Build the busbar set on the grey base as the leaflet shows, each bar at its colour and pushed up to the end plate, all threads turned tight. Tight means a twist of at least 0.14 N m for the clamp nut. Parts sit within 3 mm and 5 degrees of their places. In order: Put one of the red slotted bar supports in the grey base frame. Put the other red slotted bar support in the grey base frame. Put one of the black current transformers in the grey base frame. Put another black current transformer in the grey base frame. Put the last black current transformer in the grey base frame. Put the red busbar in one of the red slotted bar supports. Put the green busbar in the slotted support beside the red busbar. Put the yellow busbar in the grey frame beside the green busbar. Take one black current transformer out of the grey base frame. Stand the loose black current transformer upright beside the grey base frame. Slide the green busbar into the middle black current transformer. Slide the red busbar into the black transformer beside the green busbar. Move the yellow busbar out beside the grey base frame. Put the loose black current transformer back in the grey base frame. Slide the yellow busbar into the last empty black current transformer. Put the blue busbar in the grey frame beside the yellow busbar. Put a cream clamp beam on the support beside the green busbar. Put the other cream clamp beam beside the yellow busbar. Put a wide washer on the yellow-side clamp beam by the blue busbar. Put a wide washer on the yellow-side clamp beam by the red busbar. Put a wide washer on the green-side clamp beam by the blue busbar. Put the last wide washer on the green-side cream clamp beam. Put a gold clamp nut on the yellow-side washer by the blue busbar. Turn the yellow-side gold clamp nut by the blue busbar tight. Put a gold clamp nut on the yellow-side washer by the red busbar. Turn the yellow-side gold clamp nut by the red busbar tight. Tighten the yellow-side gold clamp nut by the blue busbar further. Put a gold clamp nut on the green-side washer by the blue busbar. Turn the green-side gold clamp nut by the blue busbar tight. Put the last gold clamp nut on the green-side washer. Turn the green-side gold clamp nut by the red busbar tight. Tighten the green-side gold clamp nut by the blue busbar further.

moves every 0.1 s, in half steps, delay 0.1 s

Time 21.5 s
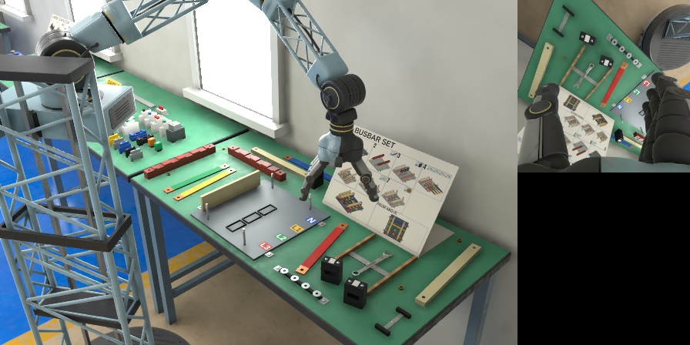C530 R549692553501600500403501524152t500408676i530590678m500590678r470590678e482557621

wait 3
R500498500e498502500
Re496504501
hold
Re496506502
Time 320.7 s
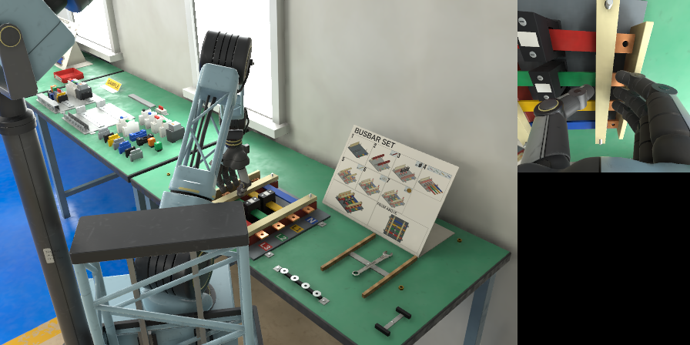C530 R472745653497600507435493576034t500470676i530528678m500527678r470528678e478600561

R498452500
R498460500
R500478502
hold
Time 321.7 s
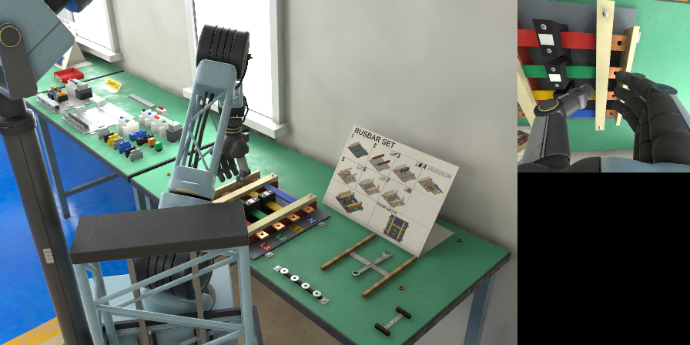C530 R472736653497600506435493576035t500470676i530528678m500528678r470528678e478597557

Rt500451503i500576490m500543503r500576490
Rt500448497i500571482m500550497r500571482
Rt500465495i500545481m500536495r500545481
Ri500520487r500521487
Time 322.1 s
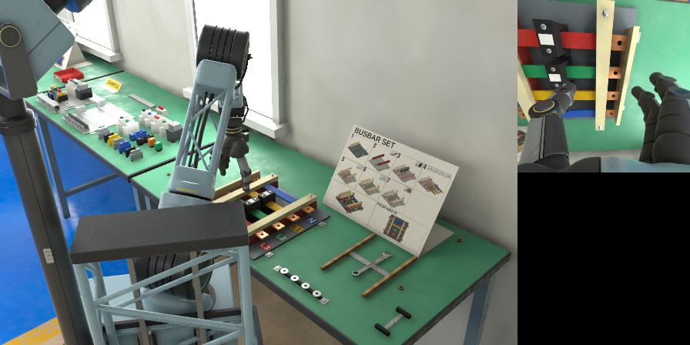C530 R472736653497600506435493576134t500421680i530607670m500579682r470606670e478597557

Rt500489497i500513489r500513490
Rt500494498i500509493r500509492
R501500496500502500500t500499498m500499499r500506495
R511500478500508500500t500505499m500495499
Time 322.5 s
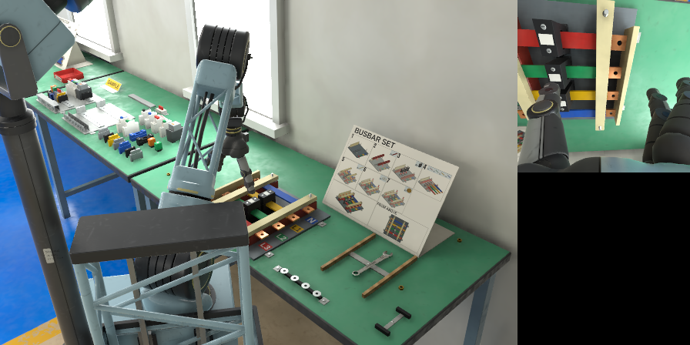C530 R472736653497600506435493576152t500407677i530622658m500590679r470622659e478597557

R522502455500514500500t500507499m500492499
R535502431500524500500t500509500m500491500
R544504418498534500500t500510500m500490500
R548506407498542500500t500510500m500490500
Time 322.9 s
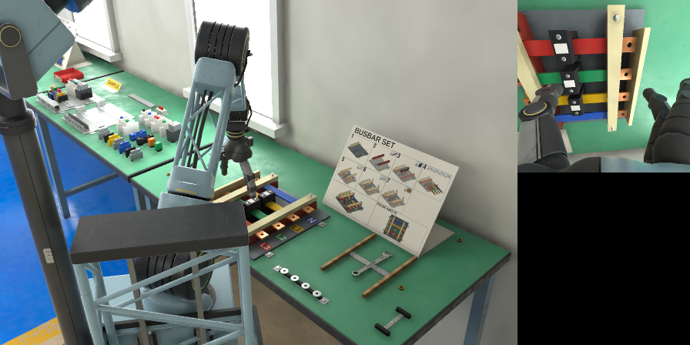C530 R478737642498600507446493584139t500417676i530624657m500580678r470625656e477590549

R550510405498548500500m500489500
R552510402498552500500t500506500m500489500
R552512404498556500500t500506500m500489500
R550514405498556500500t500507499m500489500
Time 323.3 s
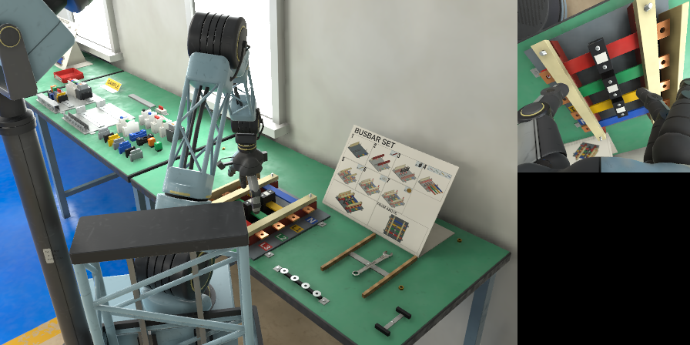C530 R487739624499600507475493597119t500425676i530624657m500568678r470625657e476585542

R546516403498556500500t500508499m500489500
R544518402498554500500t500508499m500489500
R544520402498552500500t500508500m500489500
R542524402496552501500t500509500m500489495
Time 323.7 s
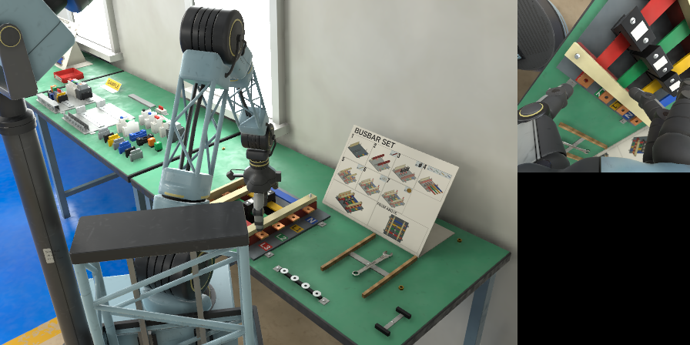C530 R498743600502600507522493597094t500435676i530624657m500553678r470625657e474579532

R538528402496550501500t500509500m500488490
R534532403498548500500t500510500m500489486
R530536403498546498500t500509500m500490487
R527538410498544500500t500509498m500491492
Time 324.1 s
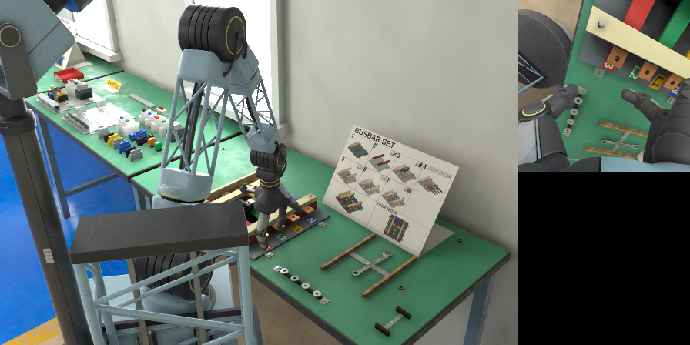C530 R505748582503600505553494585072t500444676i530624657m500539668r470625657e475578529

R522538419498538500500t500510492m500490496
R517538441498528500500t500511488m500491499
R508534467500516500500t500511484m500494499
R502520488500506498500t500510489m500496500
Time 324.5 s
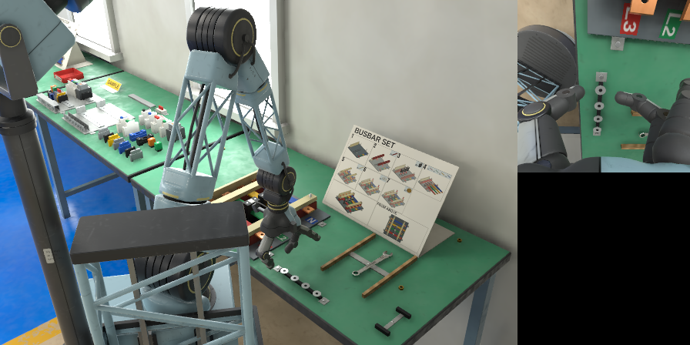C530 R510756565503600503575495566047t500457669i530624657m500527660r470625657e480580530

Rt500509494
Rt500507498
Rt500506500
R502500500t500505501
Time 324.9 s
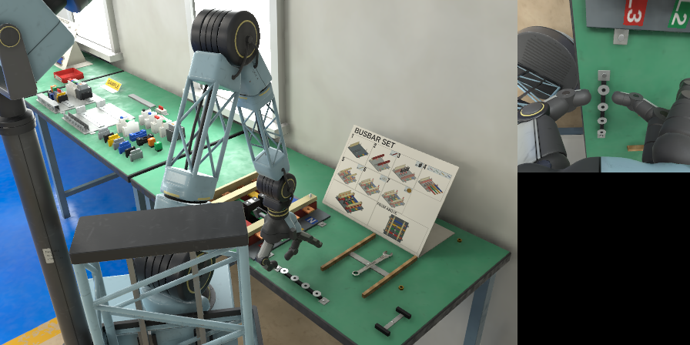C530 R510759563504600503576495564031t500468657i530624657m500523660r470625657e482581532

Rt500503500m500499499
Rt500504499i500497503m500494498r500496503
Rt500502500i500500499m500500501r500500501
Rt500502499i500499500m500497499r500500501
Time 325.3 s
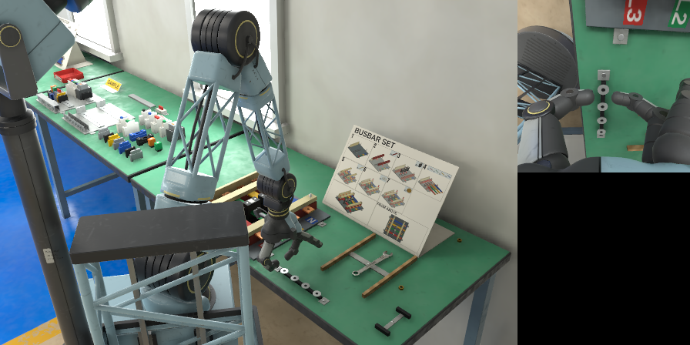C530 R510759563504600503576495564023t500474657i530624658m500520659r470623658e482581532

Rt500501501i500502498m500503501r500502498
Rt500501500i500503497
Ri500503497r500501499
R502508498i500505496r500505496
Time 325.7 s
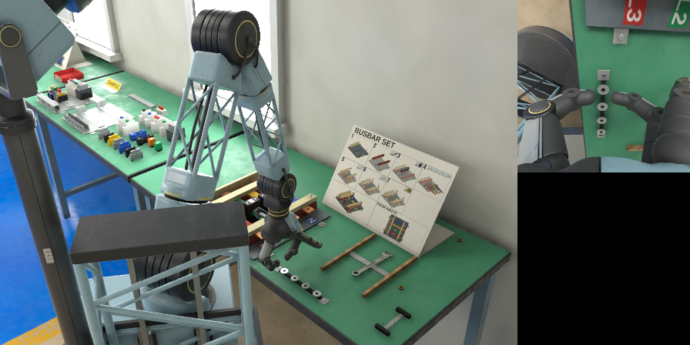C530 R510759563504600503576495564024t500475658i530621661m500522660r470621660e482581532

R507522495500502502500i500505496r500505496
R509532495r500502498
R506532497
R500524500
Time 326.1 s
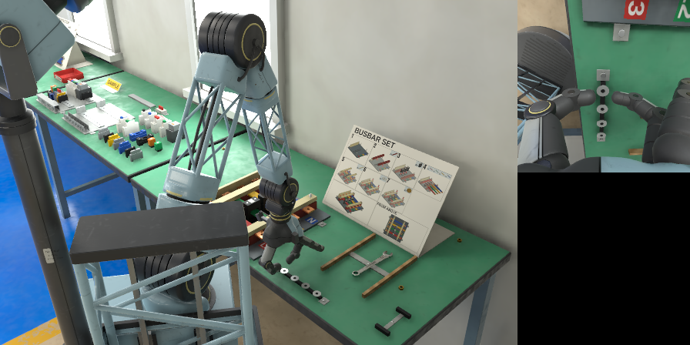C530 R512763562503600503577495564024t500475658i530624658m500523660r470625657e486584534

Rr500502498
Rr500503497
hold
Rt500503500m500496500r500502498
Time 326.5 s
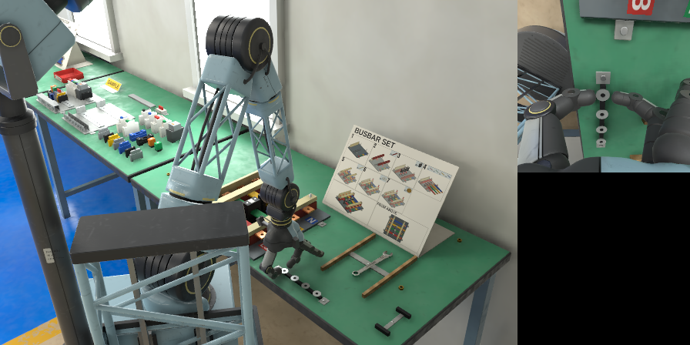C530 R512766562503600503577495564024t500475658i530625657m500523660r470623659e488586537

Rt500505500m500495500
Rm500495500
Rt500504500m500495500
Rt500499500m500498500
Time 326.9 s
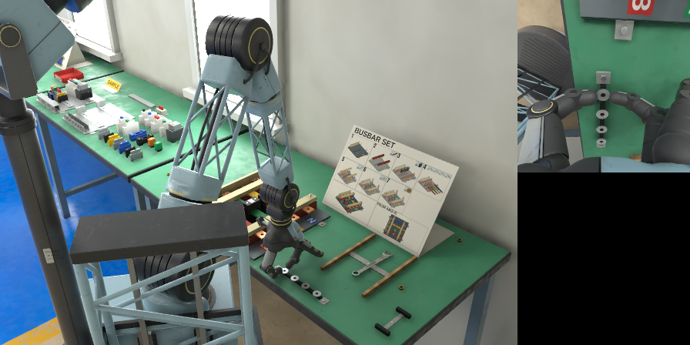C530 R512766562503600503577495564017t500479658i530625657m500519660r470622660e488586537

Rt500500499i500498501m500497498r500502498
Ri500496504r500499501
Rt500502499i500493506m500496498r500498502
Ri500492506m500497499r500497502
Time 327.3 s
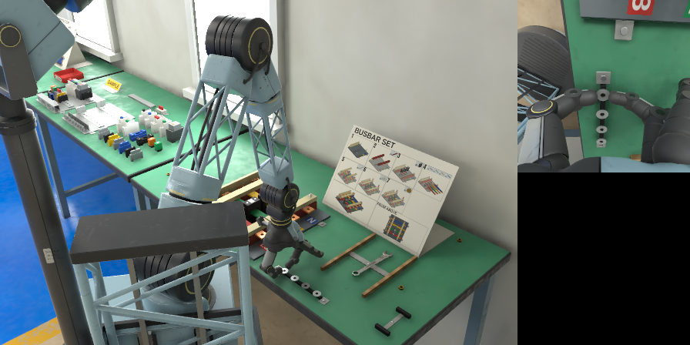C530 R512766562503600503577495564016t500478658i530623659m500518660r470621661e488586537

hold
Ri500495504r500498501
R500498500i500496503r500495504
R500492500i500496503r500494504
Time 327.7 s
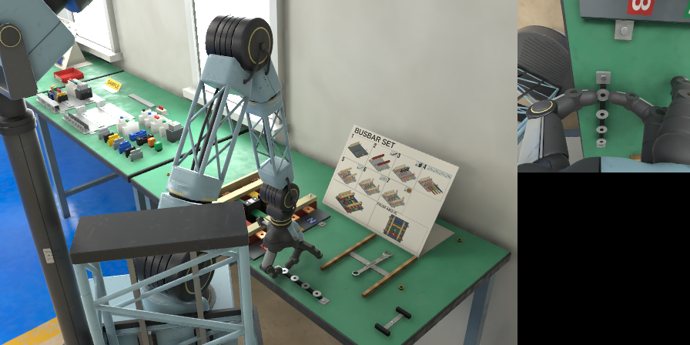C530 R512766562503600503577495564016t500478658i530614665m500518660r470617663e488586536

R500480502
R499468508
R499464526
R499464551
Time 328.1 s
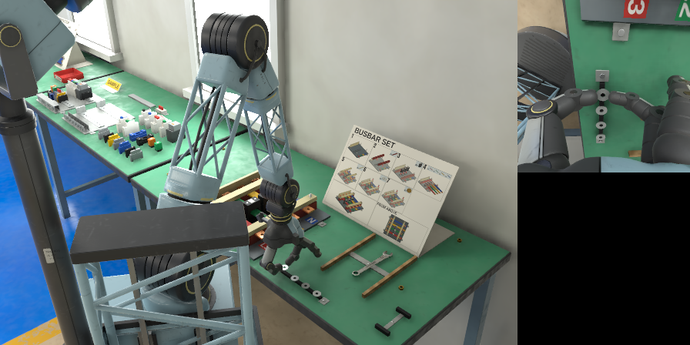C530 R512761564503600504577495564016t500478658i530611668m500518660r470611667e484582533

R498464575e469494506
R497462589
R498460595
R497462597
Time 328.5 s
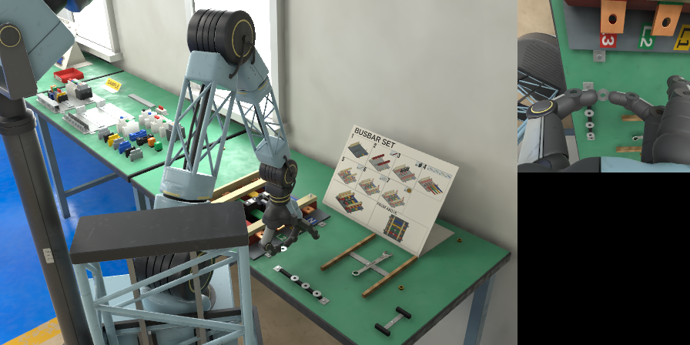C530 R511753580503600503577495564016t500478658i530611668m500518660r470611667e477581535

R495464600
R495468600
R495472601
R495476601
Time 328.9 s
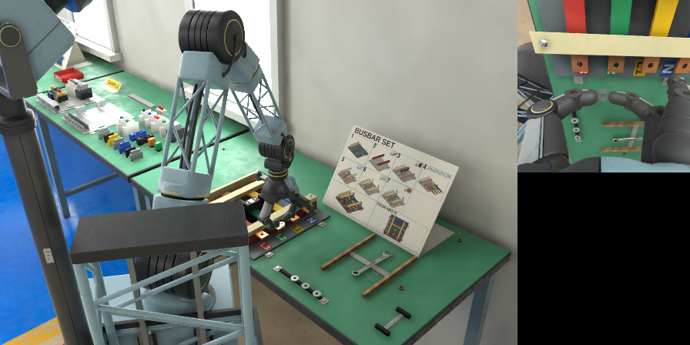C530 R511746599503600503577496564016t500478658i530611668m500518660r470611667e473583540

R495480603
R495484603500498500500
R495488603
R494492606
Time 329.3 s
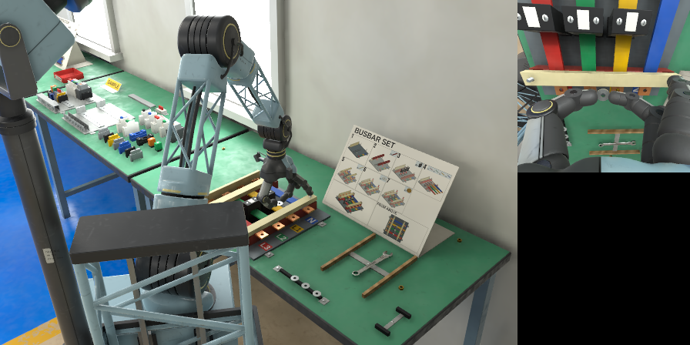C530 R510741624503600502577496564016t500478658i530611668m500518660r470611667e471590552

R494498606500500502500
R493502604
R495506603500498502500
R493508604
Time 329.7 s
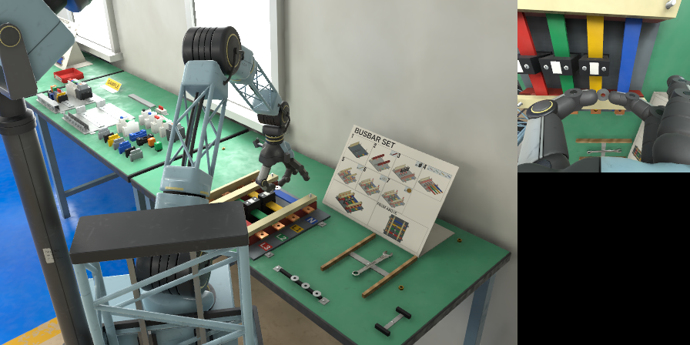C530 R509741644502600501577498564016t500478658i530611668m500518660r470611667e471598561

R493512604500498502500
R491514604
R491514600500498502500
R490512594500496502500
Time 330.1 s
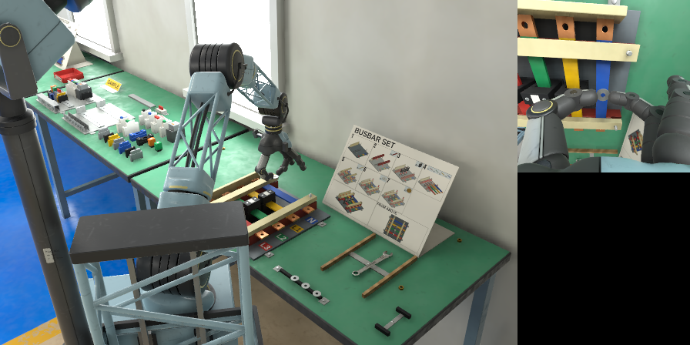C530 R507743666501600500576499565016t500478658i530611668m500518660r470611667e472612574

R493516573
R496524545
R497522521
R499512506
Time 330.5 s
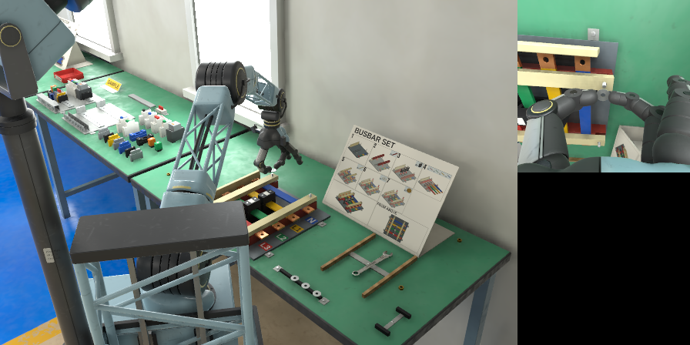C530 R506747682500600499574501567016t500478658i530611668m500518660r470611667e473627584

R500502500500500500500
hold
hold
hold
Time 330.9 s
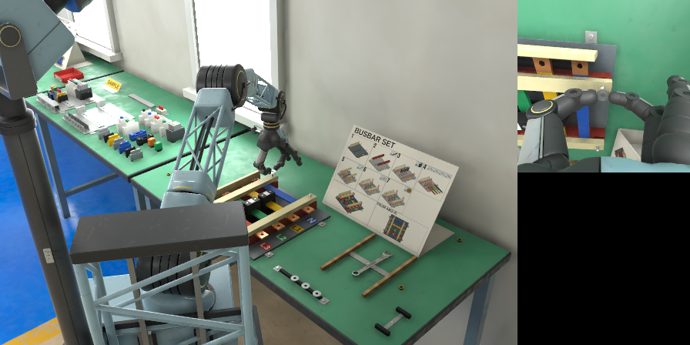C530 R506748683500600500574501567016t500478658i530611668m500518660r470611667e473628585

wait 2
R498502500
R496502502502498500500
R496504502
R498504500
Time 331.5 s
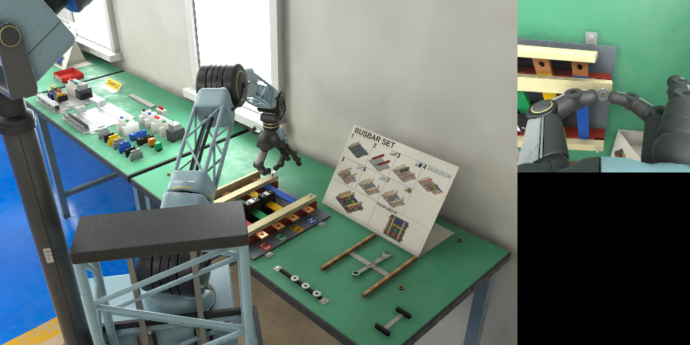C530 R505749683500600500574500567016t500478658i530611668m500518660r470611667e473628585

R500506498
R500506500
R500506500
R500508500
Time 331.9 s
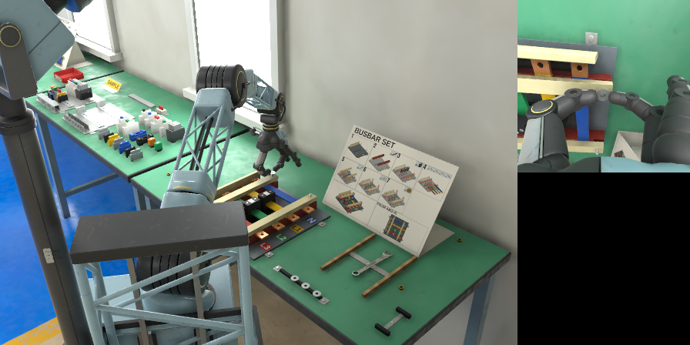C530 R505750683500600500574500567016t500478658i530611668m500518660r470611667e473628585

R500508498
R500508498m500497499r500499501
R500504500
Rt500501500
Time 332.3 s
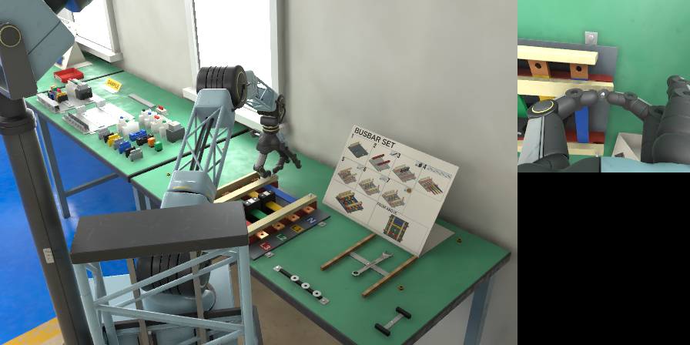C530 R505752683500600500574500567011t500480657i530611668m500514659r470611668e473629585

Rt500502500m500499500
Rm500499500
Rm500499500
Rt500502499m500499500
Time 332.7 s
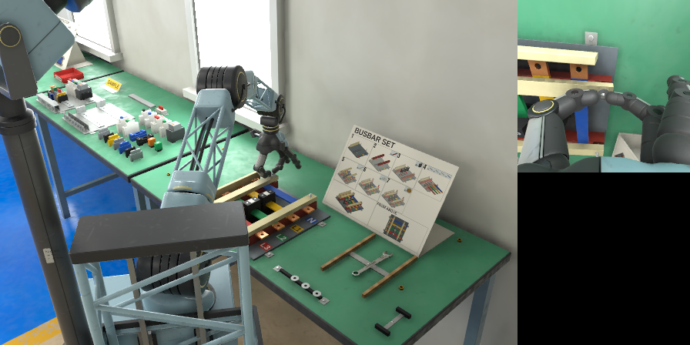C530 R505751683500600500574500567009t500480658i530611668m500513659r470610668e473629585

Rm500499500
Rt500503499m500499500
R500500500m500499500
hold
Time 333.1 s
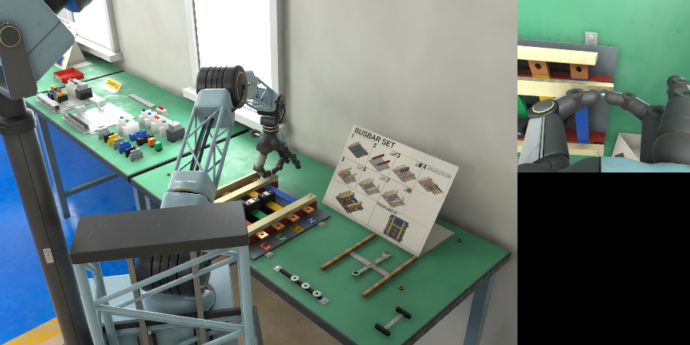C530 R505751683500600500574500567008t500481658i530611668m500512659r470610668e473629585

hold
hold
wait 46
Rt500501499i500501499m500501500r500502499
Rt500498500i500507495m500505501r500508494
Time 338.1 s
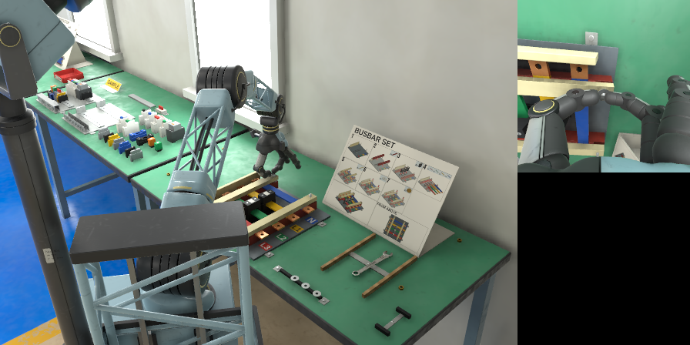C530 R505751683500600500574500567007t500481658i530611668m500511659r470611668e473629585

Rt500495500i500512491m500510501r500512490
Rt500494501i500512491m500510501r500512490
Rt500496500
Rr500504497
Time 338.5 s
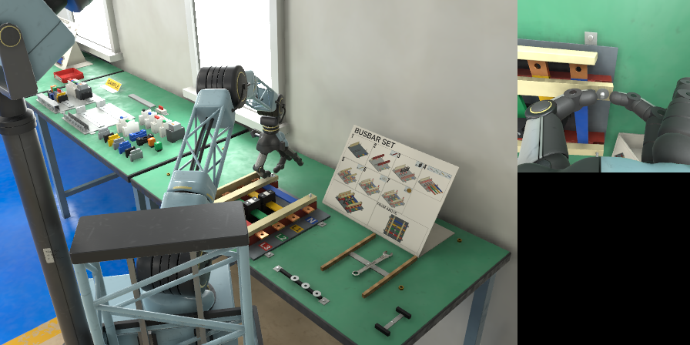C530 R505751683500600500574500567021t500477658i530623658m500521660r470622658e473629585

hold
hold
Ri500502498
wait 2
R500498500
R500488500
R500476500
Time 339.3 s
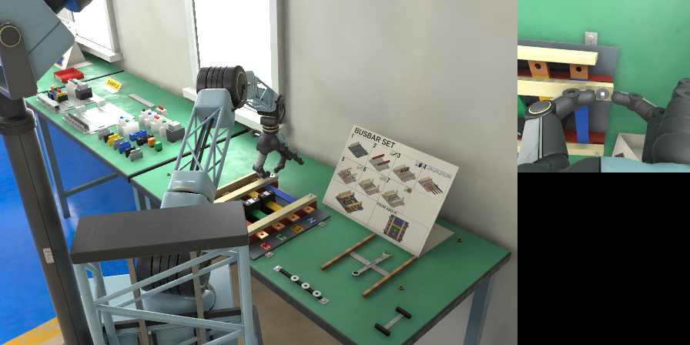C530 R505751683500600500574500567024t500475658i530623659m500523660r470625657e473629585

R500472500
R500476500
R500488500
hold
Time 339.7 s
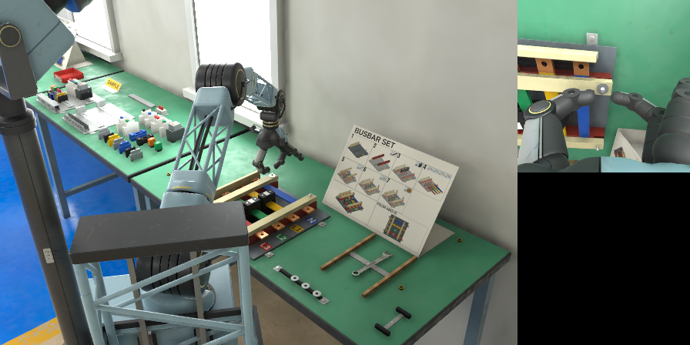C530 R505746683500600501574500567024t500475658i530623659m500523660r470625657e472626584

hold
hold
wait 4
R503498477
R506496451
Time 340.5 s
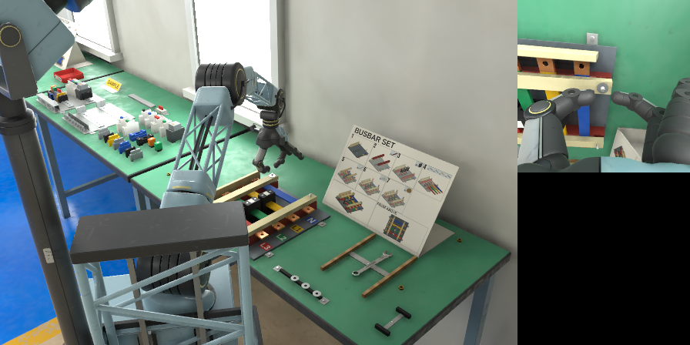C530 R505746683500600500574500567024t500475658i530623659m500523660r470625657e472627584

R509490426
R509490412500502500500
R509492402500504500500
R511494396500504500500
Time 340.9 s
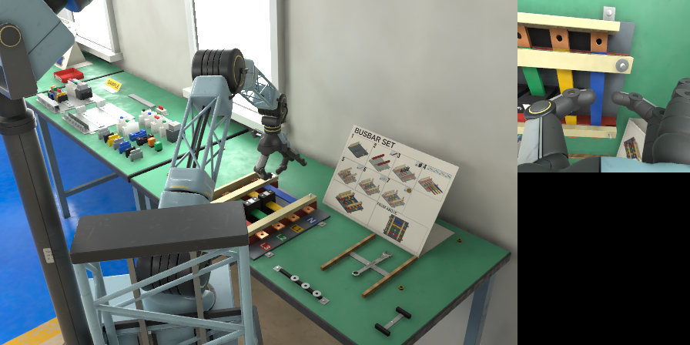C530 R507745666500600501575499567024t500475658i530623659m500523660r470625657e472615576

R513494395500504500500
R513496395498506500500
R513496395498506498500
R513498395498506498500
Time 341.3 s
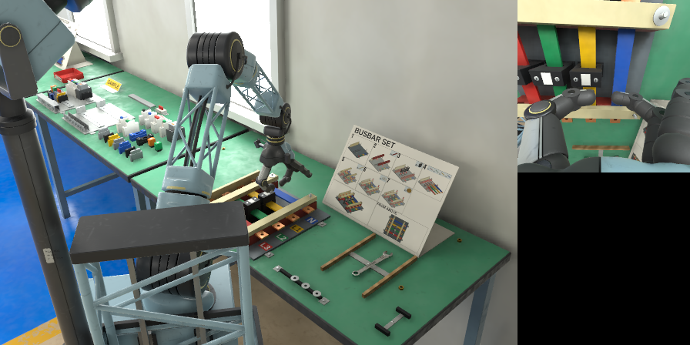C530 R509744644500600502577499564024t500475658i530623659m500523660r470625657e472601564

R513500397498506500500
R513504397500508500500
R513508395500508498500
R513508395498508498500
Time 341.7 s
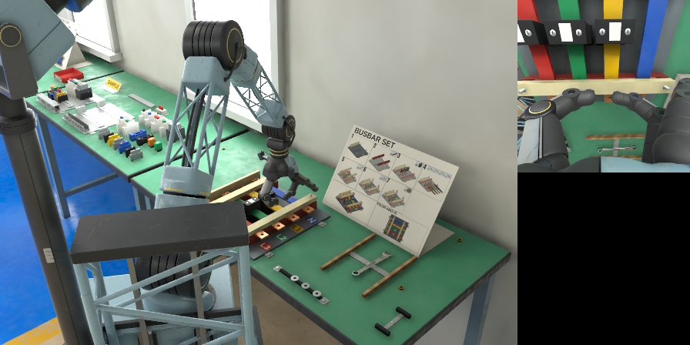C530 R512745621501600502580497560024t500475658i530623659m500523660r470625657e473591553

R513510397498510500500
R515514397500510500500
R513516395500508498500
R511516398500508498500
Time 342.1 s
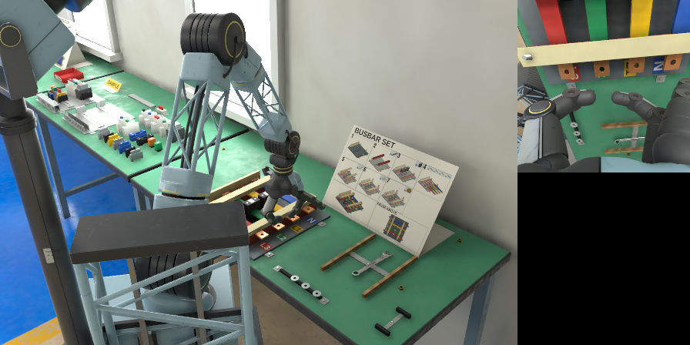C530 R514747599502600503584497554024t500475658i530623659m500523660r470625657e474585543

R509518398498510498500
R509520398498510498500
R507522398500510500500
R509522400500510500500
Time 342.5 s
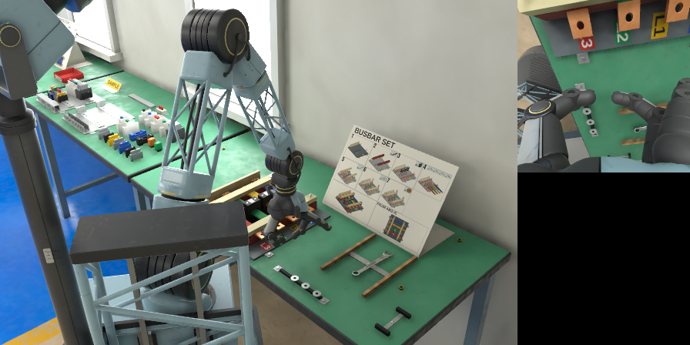C530 R516752577504600502588496548024t500475658i530623659m500523660r470625657e476581535

R508520404500508498500
R503522417500506498500
R502524439
R503524463498504500500
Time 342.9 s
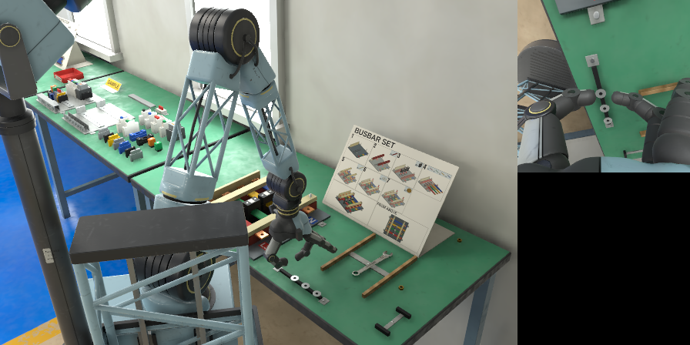C530 R517756557505600503590494543024t500475658i530623659m500523660r470625657e481579529

R502516486
hold
hold
hold
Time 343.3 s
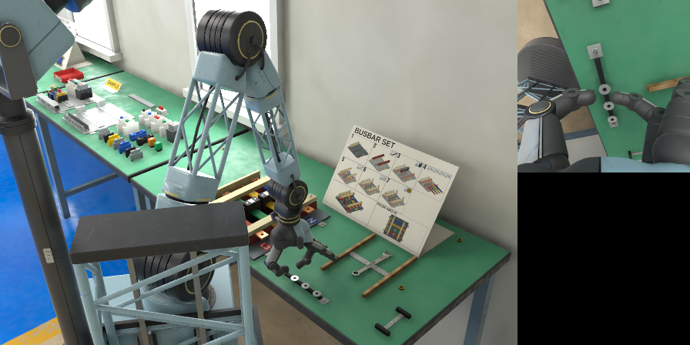C530 R518759554505600502591495542024t500475658i530623659m500523660r470625657e485581529

hold
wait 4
R500502500
hold
hold
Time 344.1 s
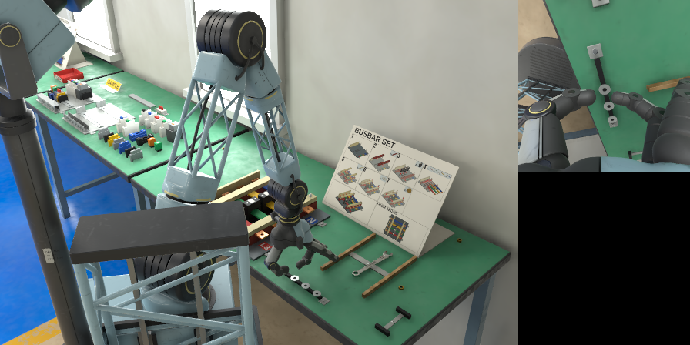C530 R518759554505600502591495542024t500475658i530623659m500523660r470625657e485581530

hold
R506514497
R509528495
R510534497
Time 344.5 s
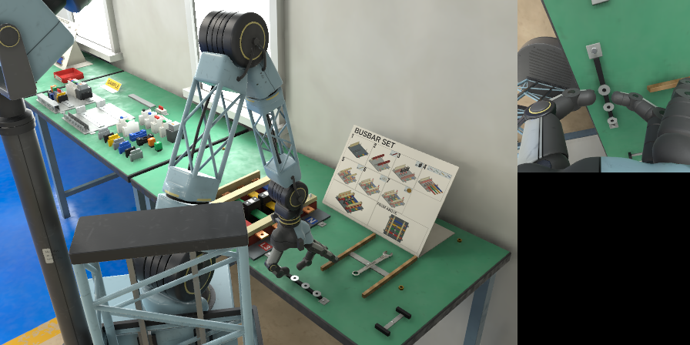C530 R518761554505600502591495542024t500475658i530623659m500523660r470625657e486582530

R504530499
R500518500
R500506500
hold
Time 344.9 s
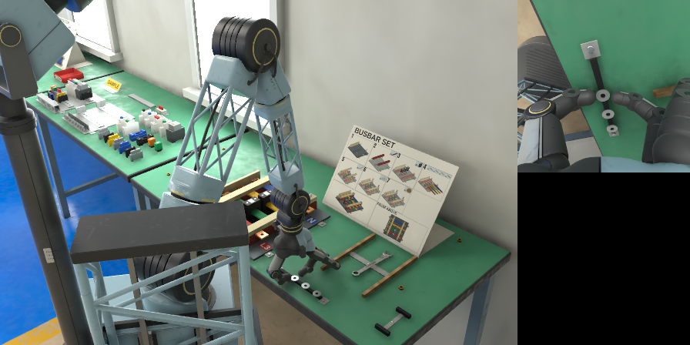C530 R519767554505600502591495542024t500475658i530623659m500523660r470625657e492586534

Rt500502500i500502498m500498500
Rt500505500m500495500
hold
Rt500504500m500495500
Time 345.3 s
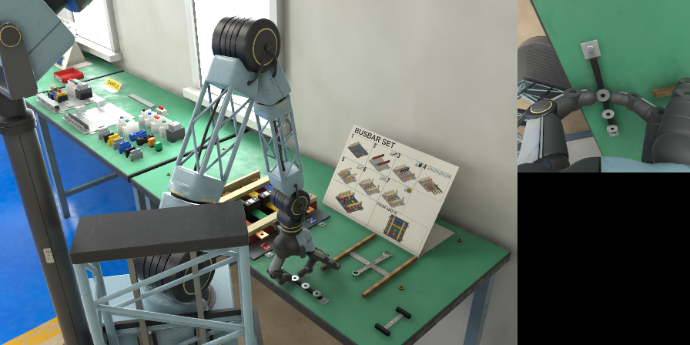C530 R519766554505600502591495542018t500478658i530622659m500520660r470625657e492586534

Rt500503500m500495500
Rt500503500m500495500
Rt500499499i500502498m500498498r500498502
Rt500500499i500499501m500498498r500494505
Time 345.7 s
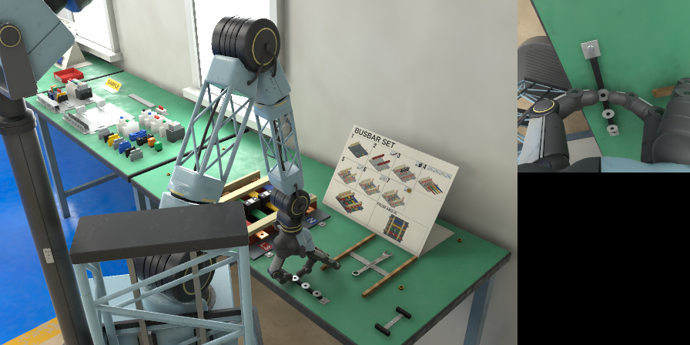C530 R519766554505600502591495542013t500480658i530622659m500517661r470625657e492586534

Ri500497502r500493506
Rt500502499i500497502m500497499r500494505
Ri500497502r500494505
Ri500494504r500495504
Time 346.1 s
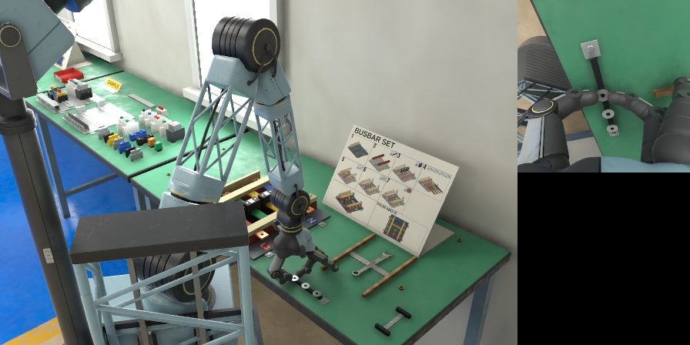C530 R519766554505600502591495542013t500480657i530618662m500516660r470617663e492586534

Ri500493505r500497502
hold
R500494500
R500486500r500497502
